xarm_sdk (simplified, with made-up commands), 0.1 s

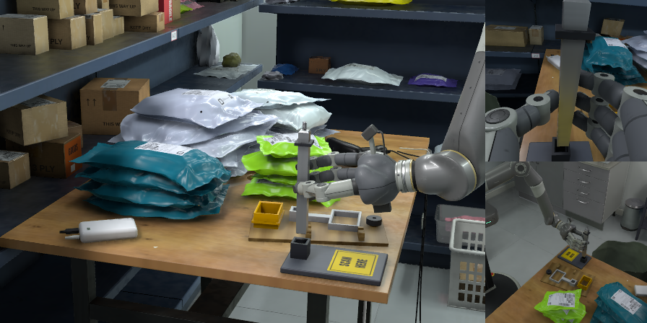R 592 478 160, 97 13 -22, 14 -99 2, 14, tips 0 -19 175, 30 18 178, 0 18 178, -30 18 177. Camera 57 1751 639, 45 -84 -30, -88 -47 1
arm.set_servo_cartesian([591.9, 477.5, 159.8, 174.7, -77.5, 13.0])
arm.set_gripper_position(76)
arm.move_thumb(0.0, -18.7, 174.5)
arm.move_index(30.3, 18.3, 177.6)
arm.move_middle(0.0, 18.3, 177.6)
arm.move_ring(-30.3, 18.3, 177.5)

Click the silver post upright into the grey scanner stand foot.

arm.set_servo_cartesian([592.0, 477.8, 155.5, 174.8, -77.5, 13.0])
arm.set_gripper_position(1)
arm.move_thumb(0.0, 7.6, 161.6)
arm.move_index(30.3, 3.3, 171.5)
arm.move_middle(0.0, 3.7, 172.4)
arm.move_ring(-30.3, 3.7, 171.9)
